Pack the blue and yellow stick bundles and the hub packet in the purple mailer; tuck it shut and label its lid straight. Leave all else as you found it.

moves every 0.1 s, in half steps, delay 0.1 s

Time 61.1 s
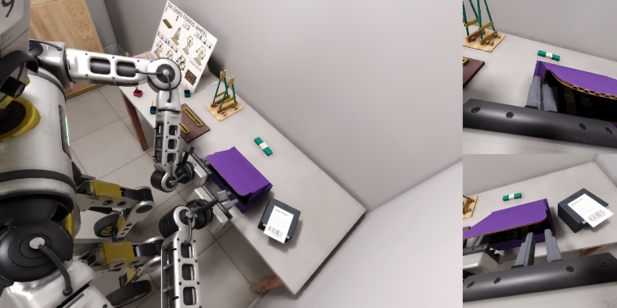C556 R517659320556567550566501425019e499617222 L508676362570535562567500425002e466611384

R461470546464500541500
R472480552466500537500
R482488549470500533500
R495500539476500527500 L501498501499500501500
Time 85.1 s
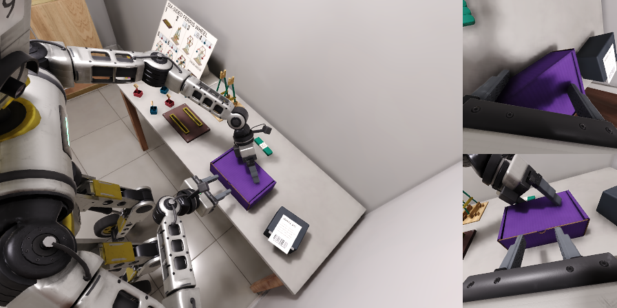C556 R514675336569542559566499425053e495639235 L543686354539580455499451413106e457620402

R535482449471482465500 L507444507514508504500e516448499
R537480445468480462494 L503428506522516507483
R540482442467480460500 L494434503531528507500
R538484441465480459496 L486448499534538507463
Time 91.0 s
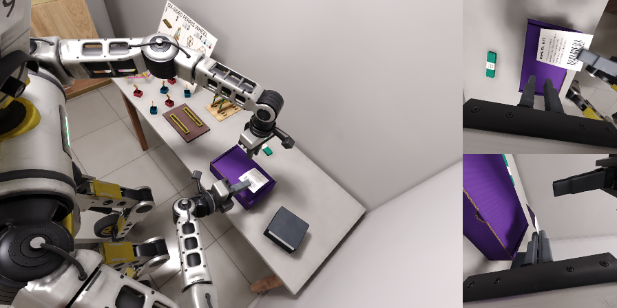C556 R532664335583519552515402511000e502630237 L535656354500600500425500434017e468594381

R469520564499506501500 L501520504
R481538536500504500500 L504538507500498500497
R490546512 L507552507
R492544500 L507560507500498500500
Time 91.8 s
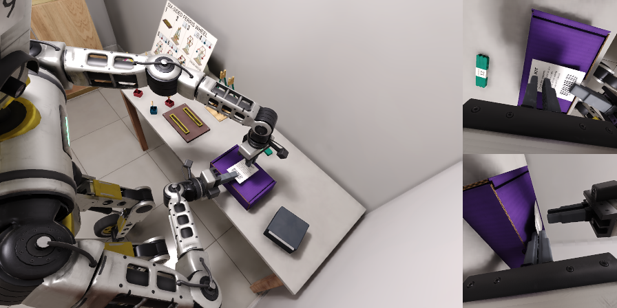C556 R524677346585520548516402512000e499643255 L536676357500600500426500432010e469607376

L501528501
L500522500500500500495
L500512500
L499508499500500500500
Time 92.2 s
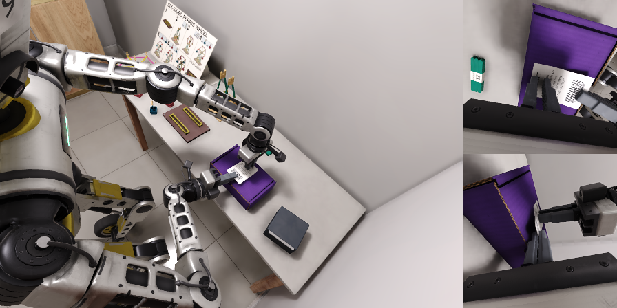C556 R524677346585520548516402512000e499643255 L537680358500600500426500432007e468609374

hold
hold
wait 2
R500498500500500500510
R500496500500500500509
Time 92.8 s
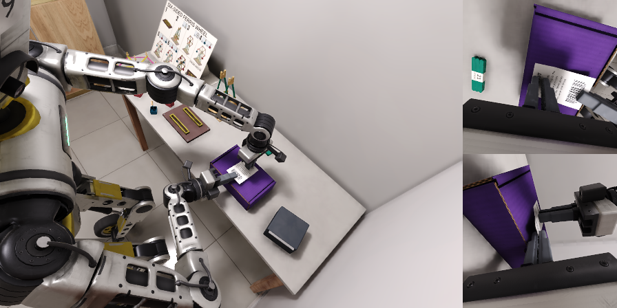C556 R524677346585520548516402512001e499643255 L537680358501600501426501432007e468609374

L497508497
R499498499 L497508497
R489500488
R479498473e499496482
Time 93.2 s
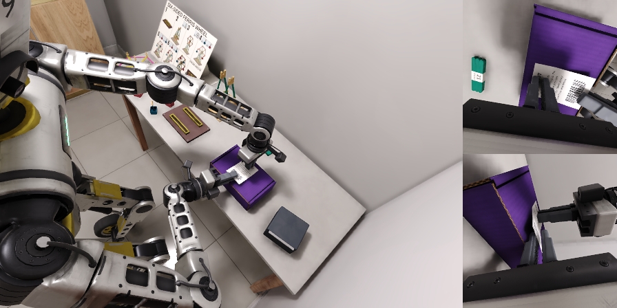C556 R524676346585520548516402512008e499643254 L537680358501600501426501432007e468609374

R481488455e502486463
R493474439501500501520e503474441 L497504497
R520462427e505458425 L496488496
R548454424500500500539e505442417 L492470491499500501510e499470523
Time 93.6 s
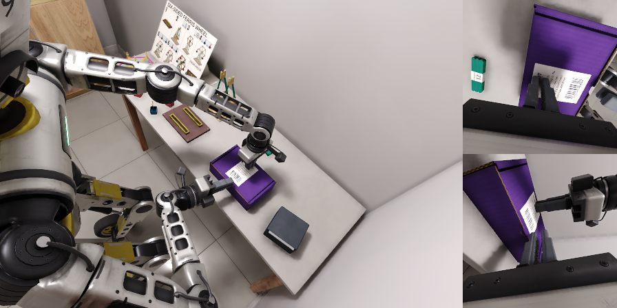C556 R521673337585520548517402512012e499640246 L537680358501600501426501432007e468609375

R560452426e500432416 L476470479
R563454429500500500512 L459486464500500500512
R554462443 L461506466
R540474458 L471520475
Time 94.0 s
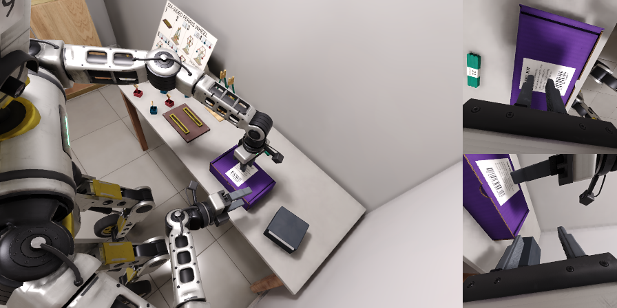C556 R534662319585520548517402512063e498623225 L531676352500600500426501433022e468602383

R522486477 L485528487
L496528496
L500518500
L500504500
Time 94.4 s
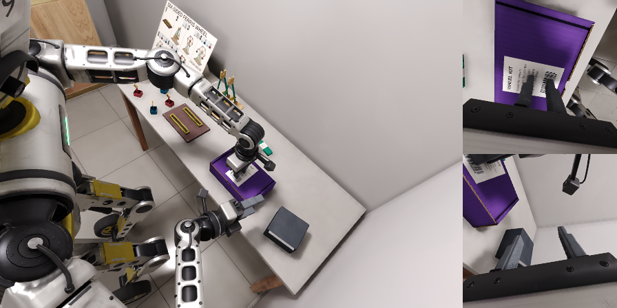C556 R538659314585520548517402512063e497620222 L528680349500600500426500432022e467605383

L500486500
L500466500499500501504
L497446503
L494438508500500500524
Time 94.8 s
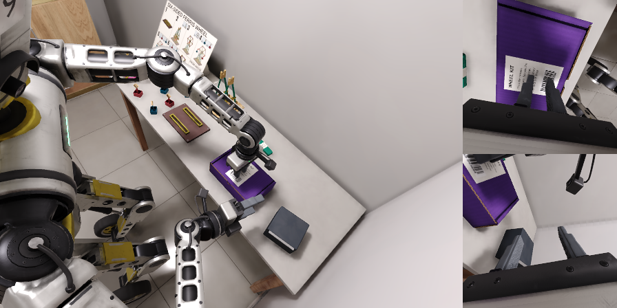C556 R538659314585520548517402512063e497621222 L528677349500600500426500432023e467603384

Re501500501 L483436520e490452539
L470438533500500500528
L461440543
L460444545500500500515
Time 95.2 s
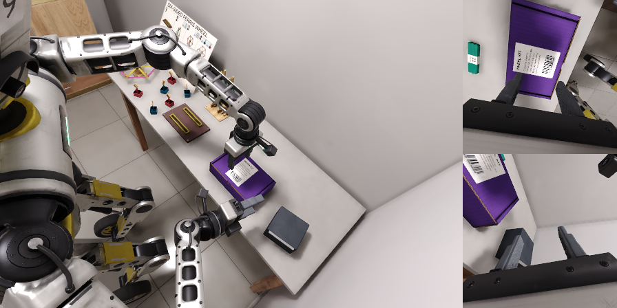C556 R538659314585520548517402512063e497621222 L524663353501600500426500432075e465593393

L466456537
L475470526
L487484515
hold
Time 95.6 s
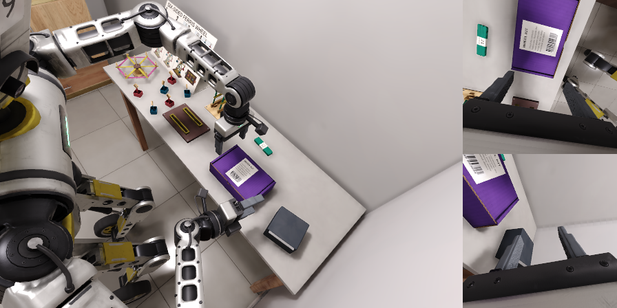C556 R538659315585520548517402512063e497620222 L516653362501600500426501432090e458586405

hold
hold
hold
hold
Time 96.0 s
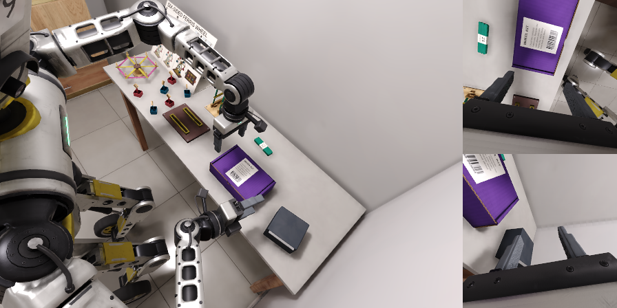C556 R538659314585520548517402512063e497620222 L516653362501600500426500432090e458586404

hold
hold
hold
hold
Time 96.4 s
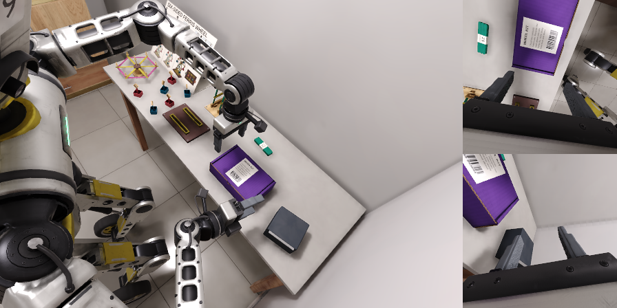C556 R538659314585520548517402512063e497620222 L516653362501600500426500432090e458586404

hold
hold
hold
hold
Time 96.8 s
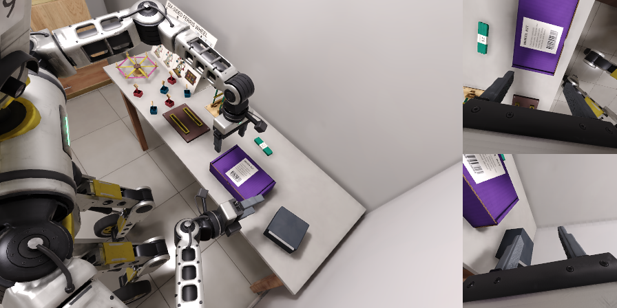C556 R538659315585520548517402512063e497620222 L516653362501600500426500432090e458586404

done
